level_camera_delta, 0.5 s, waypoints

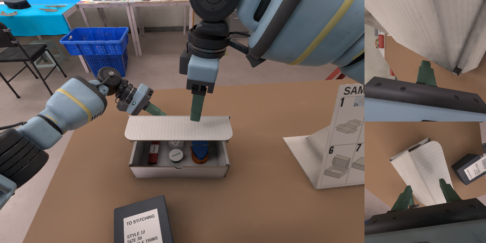R 36 247 284, -6 100 -2, -20 -3 -98, 68. L -73 422 424, 79 59 -14, -60 80 1, 0. Base. Head 0 47. Camera 493, 0 73 68, 100 0 0

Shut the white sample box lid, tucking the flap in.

R455502499504478494500 L499500500 B500500500 E500500
